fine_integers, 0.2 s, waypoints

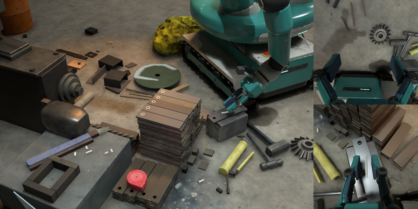R 330 -330 124, -11 -74 -67, -99 15 0, 23. L 571 -39 284, 0 0 -100, 0 -100 0, 96. Camera 1208 -979 929, -74 30 -60, 39 92 -3
32971,-32998,12444,15732,-18312,7019,2302,57146,-3853,28439,-31415,4,2,9600

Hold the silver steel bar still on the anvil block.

33049,-32427,15962,15750,-18390,7020,3582,57149,-3856,28481,-31416,4,-6,9600
